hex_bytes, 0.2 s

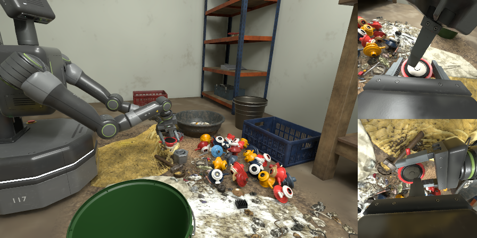R -36 433 1027, 19 93 32, -14 -29 95, 0. L -42 464 1012, 34 41 -85, -92 -5 -39, 76. Camera 625, 0 31 95, 100 -1 0

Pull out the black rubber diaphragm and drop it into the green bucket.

8318F38428537EB7E6FFF80080080180080080065D
